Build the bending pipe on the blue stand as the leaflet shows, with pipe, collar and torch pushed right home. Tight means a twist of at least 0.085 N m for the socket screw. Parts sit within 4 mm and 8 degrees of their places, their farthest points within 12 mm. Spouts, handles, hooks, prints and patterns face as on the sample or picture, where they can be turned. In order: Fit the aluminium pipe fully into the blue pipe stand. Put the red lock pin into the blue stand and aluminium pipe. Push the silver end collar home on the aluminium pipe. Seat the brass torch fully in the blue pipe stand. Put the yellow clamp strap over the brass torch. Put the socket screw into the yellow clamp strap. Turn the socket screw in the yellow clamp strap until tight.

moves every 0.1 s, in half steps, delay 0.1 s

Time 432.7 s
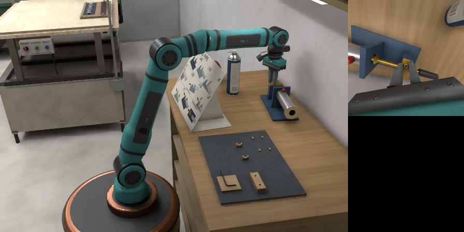C529 R615687667501600500437501578016

R499498498501360502500
R499498498500360500500
R498498499500360500500
R498496498498362500500
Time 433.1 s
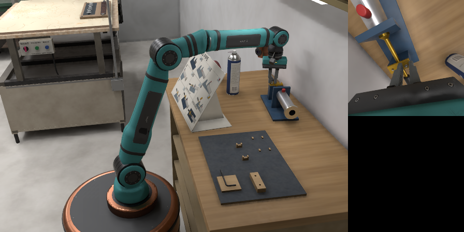C529 R615687667500600500400500506016

R498496500498362500500
R498496499498360499500
R498498499500360500500
R497498497500360500500
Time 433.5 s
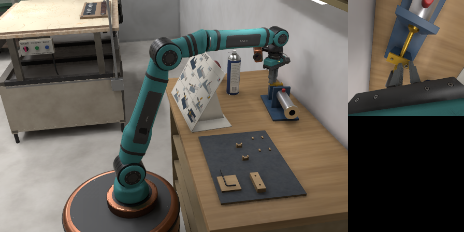C529 R615687667501600500428500430016

R499498498500362500484
R497498499498418501500
R498498498498508500500
R498498498500590500500
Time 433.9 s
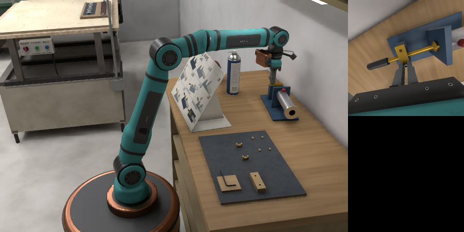C529 R615687667500600501498501400009

R498498498500630500500
R498498498500638500500
R499498498500640500500
R499498498502640499500
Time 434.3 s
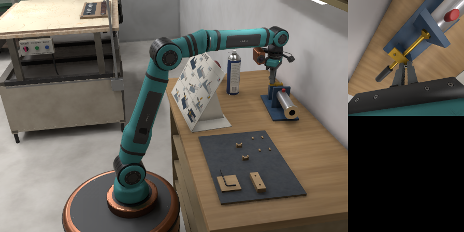C529 R615687667500600500441500419009

R498498499501640498500
R498498499501638498500
R498498499500638500500
R498498500502640500500
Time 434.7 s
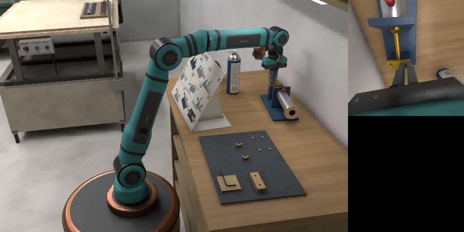C529 R615687666500600500401500490009

R500498498502640498500
R499498498501640497500
R499498498499638498500
R499498499500640500500
